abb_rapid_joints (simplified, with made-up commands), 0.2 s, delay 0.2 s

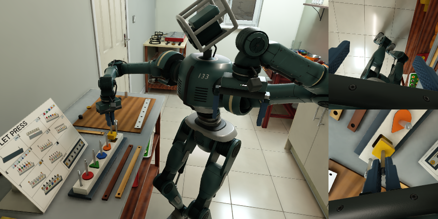R joints 72 62 -72 117 -96 95 -33, 399 -264 146, 0 1 -100, 100 -6 0, 9. L joints 157 66 -120 104 -57 115 -111, 336 351 424, 0 0 -100, 50 -86 0, 110. Torso joints 395. Base. Camera 874 621 740, -61 -64 -47, -74 68 3
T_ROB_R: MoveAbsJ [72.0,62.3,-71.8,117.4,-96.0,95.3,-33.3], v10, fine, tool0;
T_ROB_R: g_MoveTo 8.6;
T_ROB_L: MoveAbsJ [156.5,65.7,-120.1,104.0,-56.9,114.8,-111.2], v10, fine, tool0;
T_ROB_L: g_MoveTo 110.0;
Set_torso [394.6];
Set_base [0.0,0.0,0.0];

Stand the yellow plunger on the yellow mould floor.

T_ROB_R: MoveAbsJ [71.5,61.8,-72.1,117.8,-96.7,94.8,-31.9], v10, fine, tool0;
T_ROB_R: g_MoveTo 0.0;
Set_base [-0.1,0.0,0.0];
